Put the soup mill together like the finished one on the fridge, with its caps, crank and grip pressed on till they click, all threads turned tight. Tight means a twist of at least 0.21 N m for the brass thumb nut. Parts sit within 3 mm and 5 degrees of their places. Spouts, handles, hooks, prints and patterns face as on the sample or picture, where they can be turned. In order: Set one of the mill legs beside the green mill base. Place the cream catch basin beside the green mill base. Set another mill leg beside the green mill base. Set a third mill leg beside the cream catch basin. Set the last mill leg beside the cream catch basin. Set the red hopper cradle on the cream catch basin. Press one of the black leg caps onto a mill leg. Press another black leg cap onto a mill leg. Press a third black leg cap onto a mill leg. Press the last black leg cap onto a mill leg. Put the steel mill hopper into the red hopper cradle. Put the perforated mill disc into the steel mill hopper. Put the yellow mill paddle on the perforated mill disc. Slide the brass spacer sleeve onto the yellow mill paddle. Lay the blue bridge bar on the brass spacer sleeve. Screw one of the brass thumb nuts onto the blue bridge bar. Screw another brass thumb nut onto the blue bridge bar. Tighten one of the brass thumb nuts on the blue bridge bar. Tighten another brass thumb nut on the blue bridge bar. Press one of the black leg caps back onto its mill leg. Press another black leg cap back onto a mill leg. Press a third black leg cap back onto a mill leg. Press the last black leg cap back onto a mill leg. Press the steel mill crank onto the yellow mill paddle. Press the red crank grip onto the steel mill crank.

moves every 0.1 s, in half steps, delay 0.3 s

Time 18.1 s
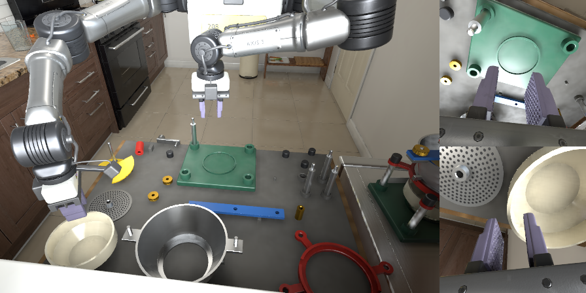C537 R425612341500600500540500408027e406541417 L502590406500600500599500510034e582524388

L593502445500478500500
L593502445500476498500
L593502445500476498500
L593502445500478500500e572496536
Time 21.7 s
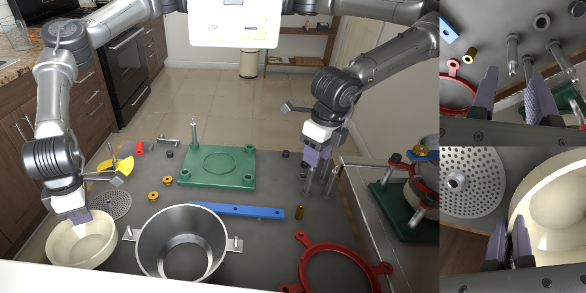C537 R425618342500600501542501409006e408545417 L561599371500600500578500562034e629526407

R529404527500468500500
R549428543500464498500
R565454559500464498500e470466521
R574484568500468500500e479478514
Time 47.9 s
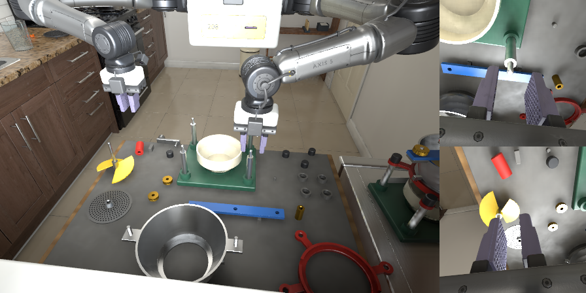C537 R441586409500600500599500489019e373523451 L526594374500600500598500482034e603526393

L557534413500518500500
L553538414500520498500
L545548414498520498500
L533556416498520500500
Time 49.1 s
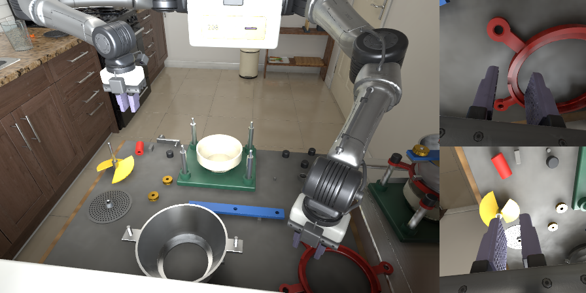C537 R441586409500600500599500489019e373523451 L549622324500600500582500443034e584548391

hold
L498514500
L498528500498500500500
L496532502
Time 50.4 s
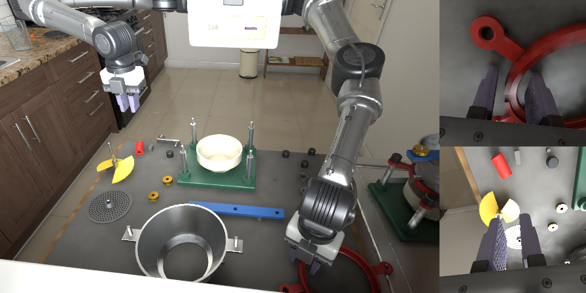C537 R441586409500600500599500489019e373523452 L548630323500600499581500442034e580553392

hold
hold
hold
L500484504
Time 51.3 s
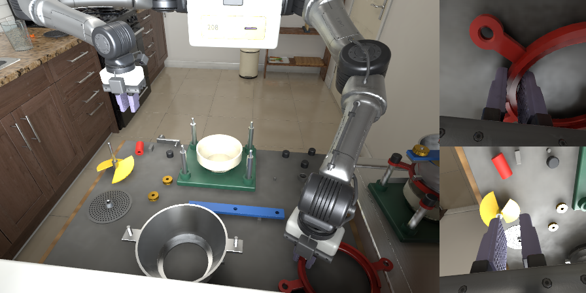C537 R441586409500600500599500489019e373523452 L548625324500600499582500443016e587548391

L488406554502490500500
L475414561502490500500
L457434569502490500500
L444450577502490500500
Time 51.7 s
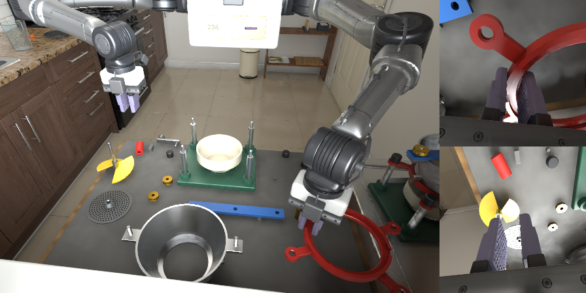C537 R441586409500600500599500489019e373523452 L549604333500600499585500448016e601532393

L432472580500492500500e492478497
L426490579500492500500e477482493
L422500579502492500500
L422504579502492500500
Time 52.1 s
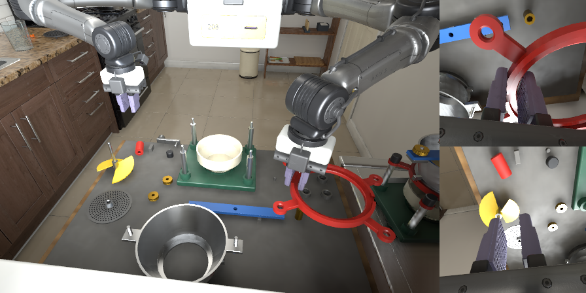C537 R441586409500600500599500489019e373523452 L539591349500600499589500455016e604525393

L422504579500492500500
L422506577500492500500
L422506577500494500500e438502487
L422506577500494500500e436500489
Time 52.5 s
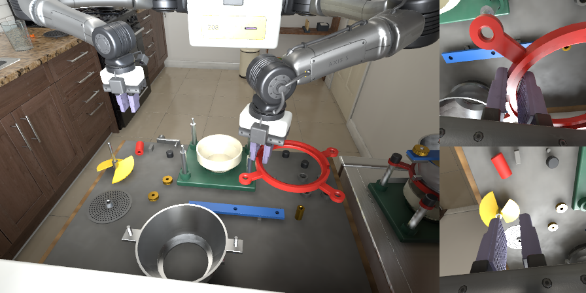C537 R441586409500600500599500489019e373523452 L522591366500600500592500460016e596524391

L424506577500492500500e430504490
L424506577502492500500e427508492
L424504575500492500500e425504498
L429506570500494500500e425508498
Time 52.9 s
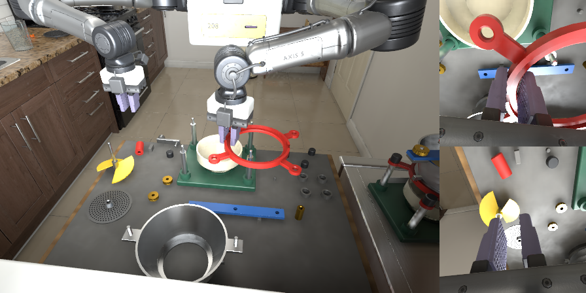C537 R441586409500600500599500489019e373523451 L505592383500600499594500466016e582525388

L448502554500496500500e442504502
L468500534500496500500e462500502
L485500514
L496500504
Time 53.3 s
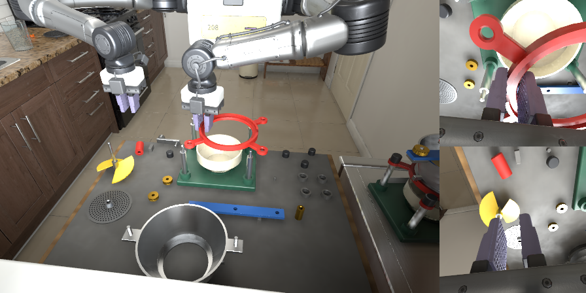C537 R441586409500600500599500489019e373523452 L489593399500600500596500471016e566526388

hold
hold
L500508498
L500516498
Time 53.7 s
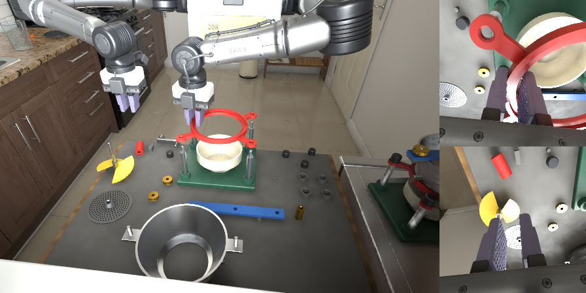C537 R441586409500600500599500489019e373523452 L486593402500600500596500472016e564527388

L500520500500500498500
L500520500
L500520500
L500516500
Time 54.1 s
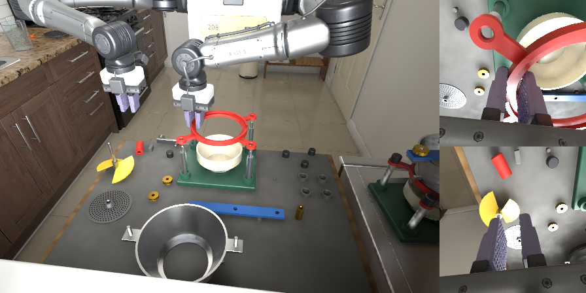C537 R441586409500600500599500489019e373523452 L486596402500600500596500472016e564528388

L500516500
L500518500
L502518500
L500514500
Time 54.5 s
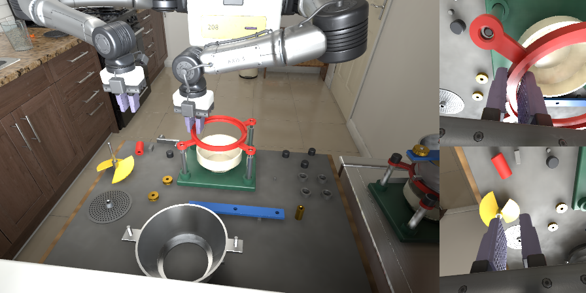C537 R441586409500600500599500489019e373523452 L486600402501600500596499472016e563531389

hold
L500502500
hold
hold
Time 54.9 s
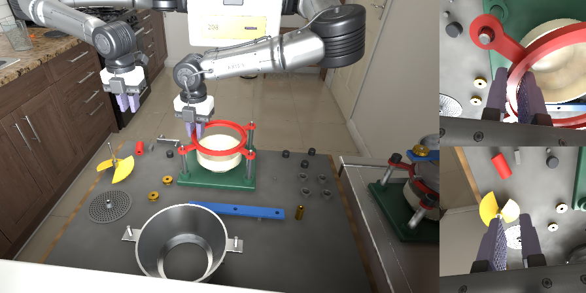C537 R441586409500600500599500489019e373523452 L486603402501600499596499472016e563533389

L500502500500500500513
hold
hold
hold
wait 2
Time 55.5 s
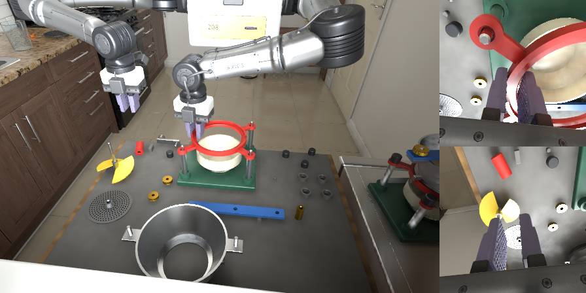C537 R441586409500600500599500489019e373523452 L486603402501600499596499472016e563533389

hold
hold
R509512507500500500521 L500486500
R520528516 L504468502500502500511
R536554520 L523448504500506500500
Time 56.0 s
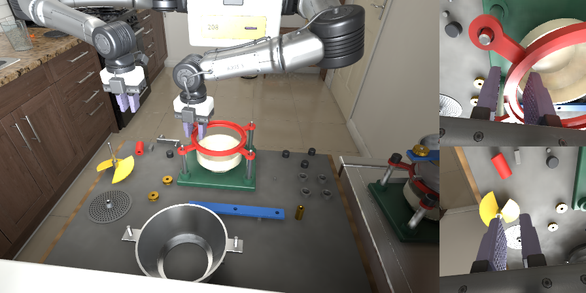C537 R441586409500600500599500489019e373523452 L486603402501600499596499472029e563533389

R549574523 L547440505500508500500e548456495
R556586516 L576458510500510500500e572462498
R557592506e542556445 L598484513500510500500e593476504
R554592496e548554444 L608498516502510500500e603490507
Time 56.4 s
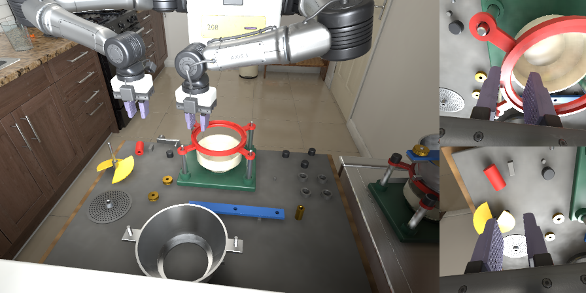C537 R448597413499600500599501489036e377529446 L491593403501600499595499469036e568526388

R551584486e549548450 L608496514502510500500e606488516
R537566486 L608502514502510500500e609494522
R523540493 L608500514500510500500e608494530
R510518497 L606500516500510498500e607494536
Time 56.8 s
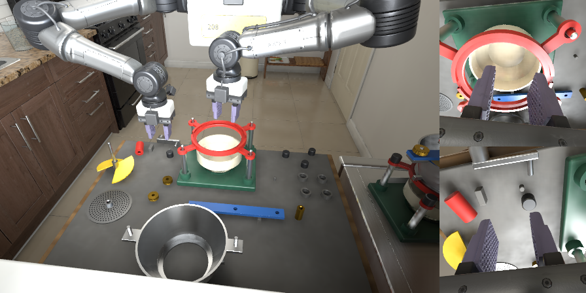C537 R460617412500600500599500489040e387541434 L513591406500600500592500461040e590522390

L604506515500510498500e608498544
L602524513500512500500e600508551
L594544514502514500500
L574568510502514500500
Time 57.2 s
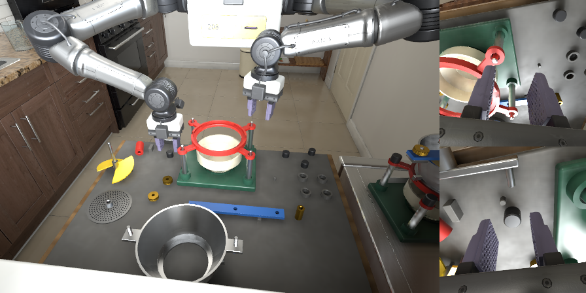C537 R463623411500600500599500489040e390545431 L537591409500600499589500454040e614522398

L553588508500512500500
L529596505500512500500
L512596501500510498500
R500500500 L504574500500506498500e487540493
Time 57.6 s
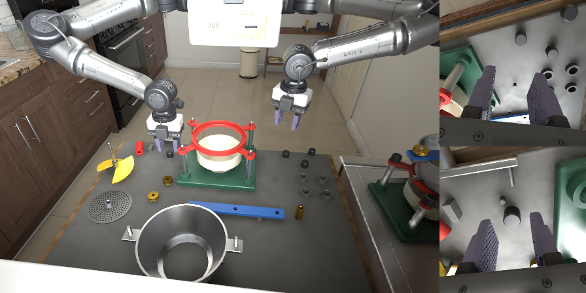C537 R463622411500600500599500489040e390544431 L554605411500600500584500445040e630529408

L502548500500504500500e491522495
L500520500
hold
hold
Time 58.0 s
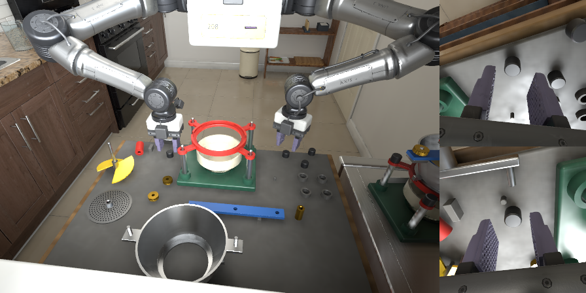C537 R463623411500600500599500489040e390545431 L556622412500600500580500441040e628538407

L500500500
R500502500
R500516500
R500530500
R500534500500500498500
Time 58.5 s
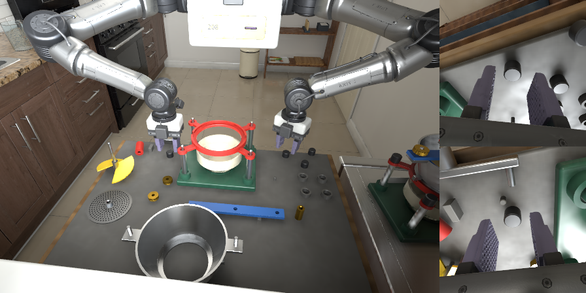C537 R463623411500600500599500489040e390545431 L556623412500600500580500440040e628539407

R500528500
R498516500
hold
hold
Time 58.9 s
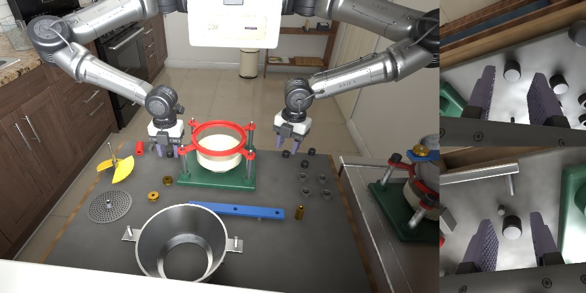C537 R463629411500600500599500489040e391548431 L556623412500600500580500441040e628539407

R500498500500500500460
hold
hold
hold
hold
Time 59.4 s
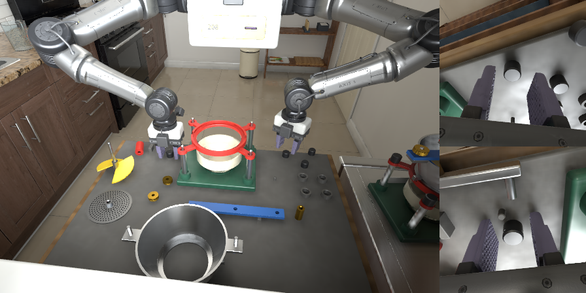C537 R463630411500600500599500489037e391549431 L556623412500600500580500441040e628539407

hold
hold
hold
R500486500
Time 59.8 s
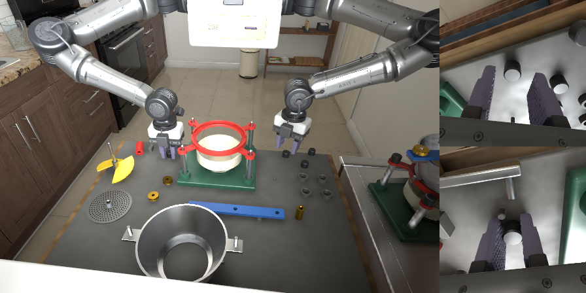C537 R463630411500600500599500489021e391549431 L556623412500600500580500441040e628539407

R500466500500498500500
R500438500500494500500
R500416500500490500500
R502402500500486500500
R506398501500486502500e495436494
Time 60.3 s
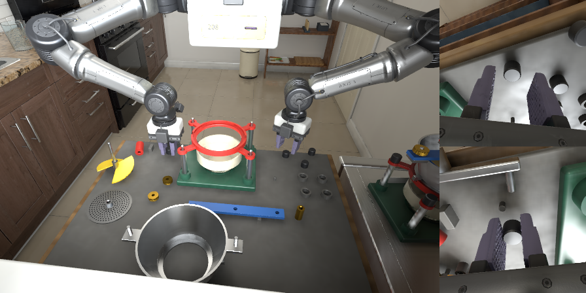C537 R463622411501600500600499491021e390544431 L556623412500600500580500441040e628539407

R525404507502484502500e512440481
R546418513502482500500
R568450519500482500500
R579480523500484500500
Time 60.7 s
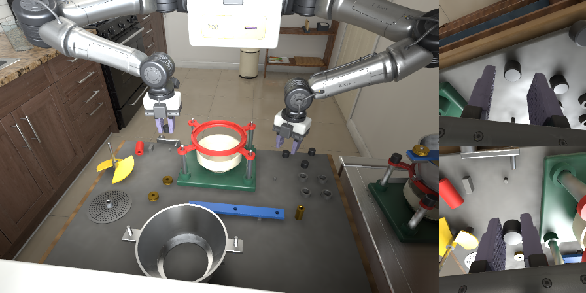C537 R465600412500600500600500502021e389531430 L556623412500600500580500441040e628539407

R566500519500488500500
R544506513500494500500
R519506506
hold
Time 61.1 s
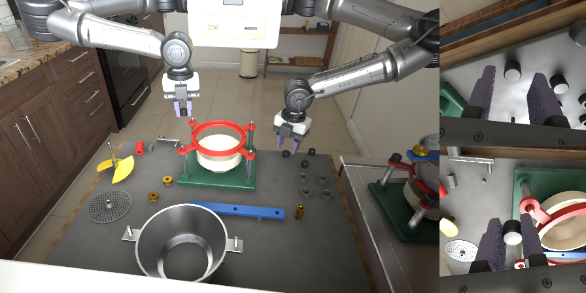C537 R480594416500600500599500513021e400529420 L556623412500600500580500441040e628539407

hold
R500500500
R500502500 L500504500
R500510500502498500500 L500516500
R500518500 L498528498
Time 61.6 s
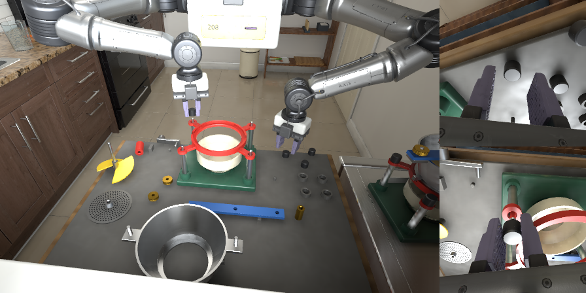C537 R482594417500600500599500514021e403530418 L556623412500600500580500441040e628539407

R500520500 L498532498498500500500
R500520500 L500528500
R500520500 L500516502
R500520500
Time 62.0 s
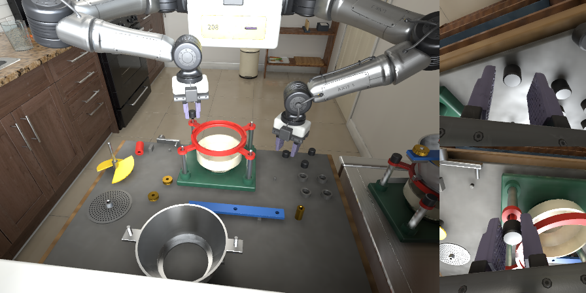C537 R482597417500600501599500515021e403532418 L555627411500600500580500441040e627542407

R500520500
R500522502e502506498
R500524502
R500522502
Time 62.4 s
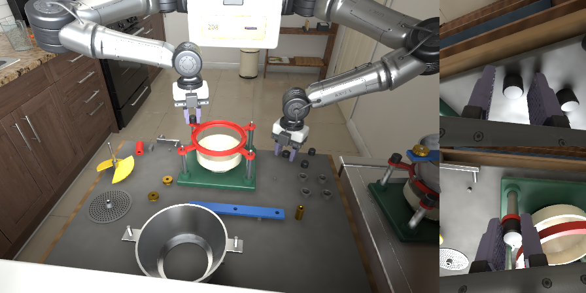C537 R482601417500600500599500515021e403535418 L555630411500600499580500441040e627543407

R500514504
R498506504
R498496502
R500488502
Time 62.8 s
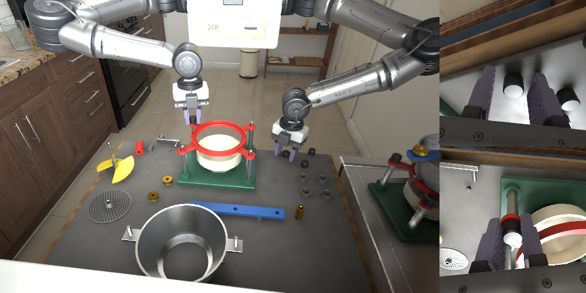C537 R483601416500600500599500515021e404534418 L555630411500600499580500441040e627544407

hold
hold
hold
R500504502 L500500500500500500460
